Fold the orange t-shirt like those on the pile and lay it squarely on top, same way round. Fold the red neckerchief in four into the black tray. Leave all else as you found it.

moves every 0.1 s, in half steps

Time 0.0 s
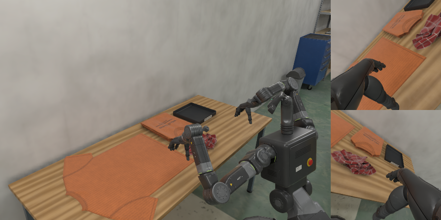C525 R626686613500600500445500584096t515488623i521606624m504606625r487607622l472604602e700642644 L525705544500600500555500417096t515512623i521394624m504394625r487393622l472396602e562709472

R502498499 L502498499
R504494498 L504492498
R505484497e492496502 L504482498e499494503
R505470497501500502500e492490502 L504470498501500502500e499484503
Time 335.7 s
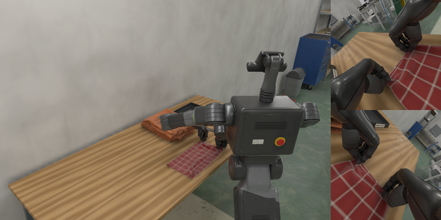C525 R593743616499600500544500590000t515541622i517557625m503555625r487550622l472552609e661693587 L569743638504599489406500466000t513443616i520447624m503448623r487450621l472448609e508673574

hold
R506506498t505532482i502477490m501488495r500499500l500499500 Lt506484490l500501500
Li496516492m502509496r500501500
Rt505533482r500499500 Lt504484490
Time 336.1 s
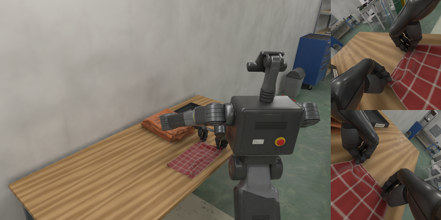C525 R593743616499600500544500590000t516541623i519557626m503555625r487550622l472551609e662693587 L569743638504599490406500466000t515443617i523449624m504447624r487451621l472449609e508673574

Rr501498500l500499500
Li497517492
Ri500476489m502488494
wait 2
R504498498 L496500500l500501500
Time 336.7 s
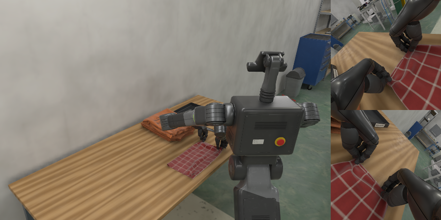C525 R594743616499600500544500590000t517541623i521557626m503555626r488548622l472550609e662693587 L569743639504599490406500466000t515442617i524449624m504447624r487451621l472449609e508673574

R504490496 L496492500
R500478494e500486514 L492480496
R496470490i498476489e495476522 L490468494
R494464486e491478520 L488462490
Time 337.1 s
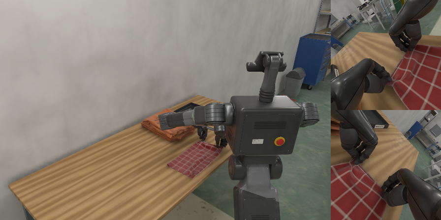C525 R593740616499600500544500590000t517541623i521557626m504554625r488548622l472550609e661691589 L568740638504599489406500466000t515442617i524449625m504447625r487451621l472450609e506671573

R495464484t503534481e492486510 L488462490
R495464484l500499500e490488506 L486464490
R494468486e490484510 L486466492
R496478490e492486510 L490476496
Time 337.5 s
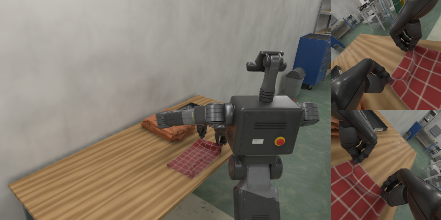C525 R591733613500600500544500590000t518541623i522557626m504554626r488548622l472550609e659688591 L565734636503599490406500466000t515442617i523450624m504447625r487451621l472450609e502667571

Lt504486492i496514493
Lt504485491
Lt503486492
Lt502493496i496510495m500508496r500501500
Lt501500500i496506497m500506497
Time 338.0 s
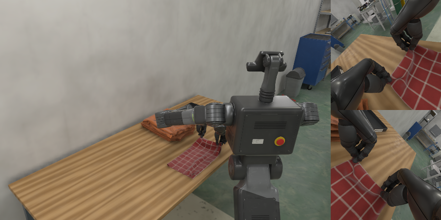C525 R591732613500600500544501590000t518541623i522557626m504554626r488548622l472549609e659687592 L565732636503599490406500466000t515442617i523450624m504447625r487452621l472450609e502667571

Lt501501501i497505498m500505498
Lt502501501
Li498507497
hold
R498494494 L496494494
R489486484 L489486484
R479480473 L479480473t503499500i498508497m501506498
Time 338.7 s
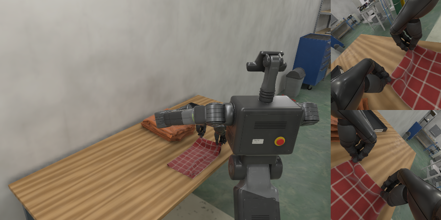C525 R590732612500600500544501590000t518541623i522557626m504554625r488548622l472549609e658687591 L564731635503599490406499466000t514443618i522449624m503447625r487452621l472450609e500666570

R475478469e470480509 L477478469t503495498i498510496m501507497
R475478469e469458523 L477476469t504492495i498512494m501508496
R477476473e467448529 L477476471t504488493i497514493m502509495r500501500l500501500
R483480477e473458519 L483480477
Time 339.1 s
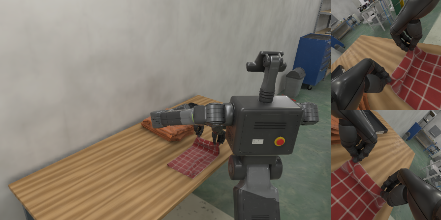C525 R585727606500600500544500590000t518541623i522557626m504554625r488548622l472549609e652680594 L559727629503599490406500466000t514443617i521450624m503447625r487452621l472450609e495663564

Re484478509 L492490486t503495498i499510496m501507497
R500496494m501488494 L498494496t506492496i501512495m501509496
Lt506488494i500514494
Lt504494497i498510496m502508496
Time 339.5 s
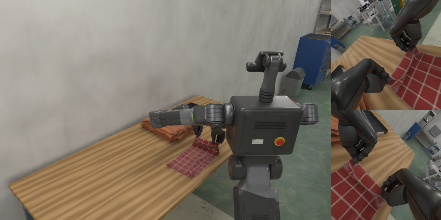C525 R583726605500600500544500590000t518541623i522557626m503554625r488548622l472549609e650677596 L557726627503599490406500466000t513443618i522451624m503447626r487453621l472451609e494662562

Lt503500500i499506497m502506497
Li499507497
R502496498i497475489 L502496498
R502486498500498500500e496482510 L502486500502498500500
R506474500502496498500r500499500e493460522 L504474500504496498500
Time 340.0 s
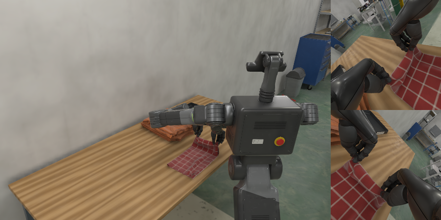C525 R583726605500600500544501590000t518541623i522557626m503554625r488548622l472549609e650676596 L557725627503599490406500465000t514443618i522450624m504447626r487453621l472451609e494662562

R510458504506496494500m502488494e491438530 L506458502506496496500
R514448506508496492500t503535481e491424532 L508448504508496494500
R516442511508494492500e493422530 L510442506508494492500
R518442513508494492500e497422528 L512442506508494492500
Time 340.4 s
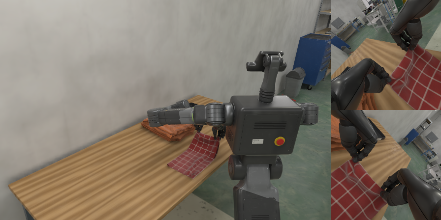C525 R585716607504600505540494591000t518541623i522557627m504554626r488547622l472549609e649663603 L559716628507600495407505463000t514443618i522450624m504447626r487453621l472451609e491658560

R521444515508490492500e505434522 L516444507508490494500t503497500i498508497m501507497
R523444517508488494500e513444518 L516444509508488494500t503499500i498507497m501506497
R527446521506486494500e523454517 L520446509508484494500
R529448525506484496500e531456517 L520448511508484496500
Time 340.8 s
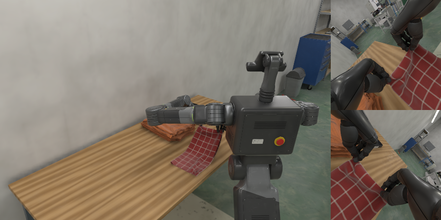C525 R590705611507599511533487594000t518541623i522557627m504554626r488547622l472549609e652651607 L562705631512599502411511456000t514443618i522450624m504447626r487453621l472451609e490655559

R531450529508484496500i497474488 L522450511508484496500m501507497
R533450529508484496500 L524450513508484496500
R535454529508484494500 L526452513508484494500
R537456531508484494500m501487494e542442509 L526454513508484494500
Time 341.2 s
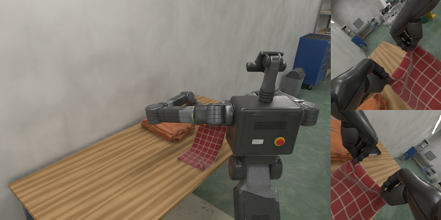C525 R596696617509598517521482596000t518542623i522557627m504554626r488547622l472549609e660642610 L566696634514599509417516447000t514444618i522451624m504447626r487453621l472451609e489653559

R539458533508484496500e546428508 L526458513508484496500
R539460533508484496500e546432504 L528460513508484496500
R539464531506482496500t502535480e558454502 L530464511508482496500
R541464531506480498500 L532464511508478498500
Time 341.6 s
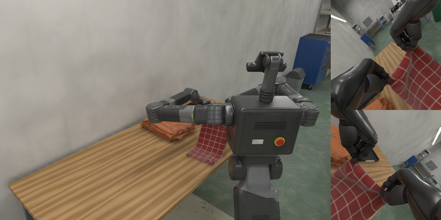C525 R603688624509597523509476597000t518542623i522557627m503553626r488547622l472549609e670630611 L571688637516598516425522438000t514444618i522451624m504447626r487453621l472451609e490652561

R543466534506478500500 L534468509506478500500
R545468534506478500500 L538470511504478500500
R545468534504478498500 L538468511504478500500
R545472534504478498500 L540470507504478500500
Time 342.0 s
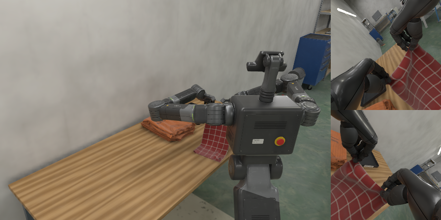C525 R611682632506596528494473596000t519542623i522557627m503553626r488547622l472549609e686625610 L578682640513597521435524428000t514444618i522451624m504447626r487453621l472451609e493652567

R547472536504476500500 L542472507506476500500
R549474536506476500500 L546474508506476498500
R549476536506478500500i497473488 L546476508506478498500e538504545
R547480534504480500500 L544478506504480500500e535500543
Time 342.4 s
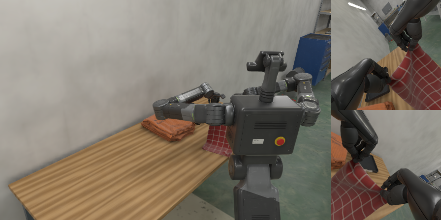C525 R620677640502595532479469593000t520543623i522558627m503550625r488547622l472549609e703622605 L586677642510596526447528420000t514444618i522451624m504447626r487453621l472451609e500654575

R539484527504484500500 L536484505504484500500
R529486519504488500500 L528488503504488500500
R514492508
R504496502 L504496498
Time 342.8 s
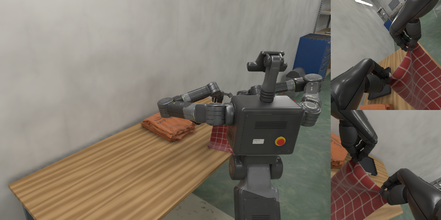C525 R626675644499594534471468590000t520543623i521558627m503549625r488547622l472549609e712622600 L592675643508595529455529416000t514444618i521451624m504447626r487453621l472451609e505654581

Ri498472487 L500498498500498500500
hold
L500498498500500500500
hold
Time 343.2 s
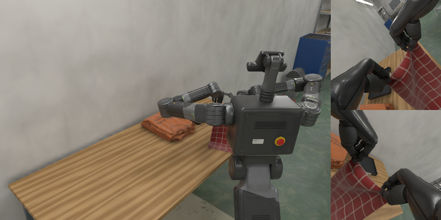C525 R626675644499594534471468590000t519543623i521558627m503549624r488547622l472549609e712622600 L592675643508595529455529416000t514444618i521451624m504447626r487453621l472451609e505654581

hold
hold
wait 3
B505496500
B515489500
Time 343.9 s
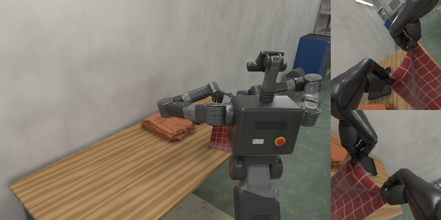C525 R626674645499594534471467590000t519543623i521558627m503549624r488547622l472549609e712622601 L592674644508595529455530416000t514444618i521451624m504447626r487453621l472451609e506654581

B528481500
B539473500
B546468499
B549465499
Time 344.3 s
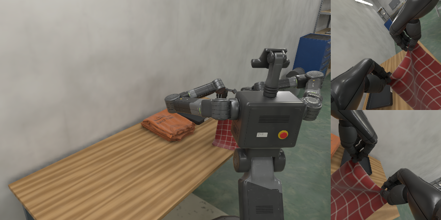C525 R638675663499594534471468590000t519543623i521558627m503549624r488547622l472549609e722622616 L604675662508595529455529416000t514444618i521451624m504447626r487453621l472451609e516654597

B548466500
R496494492500498500500 B543470500
B534477500
B522485500
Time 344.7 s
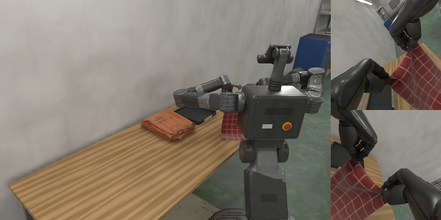C525 R650675681498594533471468590000t519543623i521558627m503549624r488547622l472549609e734622634 L616675680507595529455529416000t514444618i521451624m504447626r487453621l472451609e527654615

R492494492 B509493501
B504495506
B506490515
B513481528
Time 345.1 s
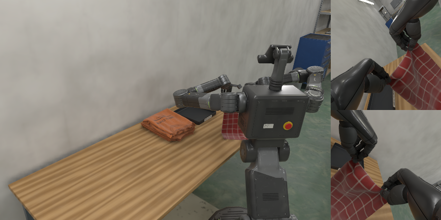C525 R647674681498594534468467589000t519543623i521558627m503549624r488547622l472549609e736622640 L613674679507595530457530415000t514444618i521451624m504447626r487453621l472451609e529654616

B519474540
B525467550
B530461559
B534456567
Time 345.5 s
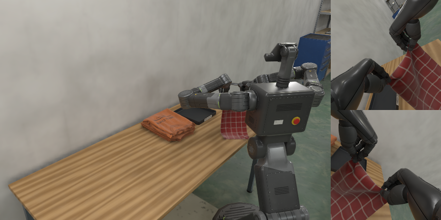C525 R644675695493594532455468583000t520544623i521558627m503549624r488547622l472549609e737622662 L611675688502595530471529409000t514444618i521451624m504447626r487453621l472451609e535654612

B537452574
B539450578
B541448581
B542448581
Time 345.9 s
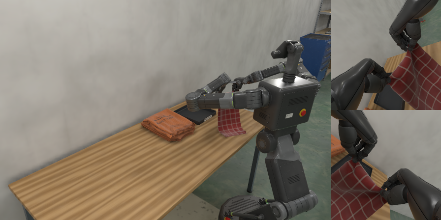C525 R633675710485594530437468571000t520544623i520558627m503549624r488547622l472549609e731622699 L602675695495595530492530405000t514444618i521451624m503447627r487453621l472451609e546654604

B541449579
B539451577
L498498496 B537453573
B534457568
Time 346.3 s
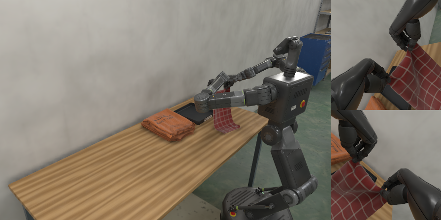C525 R619675723479594526423468555000t520544623i520558627m503548624r488547622l472549609e717622734 L592675702489595528513529405000t514444618i521451624m503447627r487453621l472451609e558654600

B529462559
B524467550
B519474539
Lm501507496 B514481528
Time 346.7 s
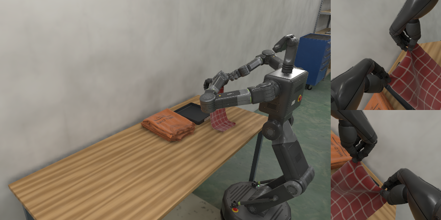C525 R610675729476594523416468544000t520544623i520558627m503548624r488547622l472549609e703622755 L586675705485595526526529408000t514444618i521451624m503447627r487453621l472451609e566654598

B508489517
hold
hold
hold
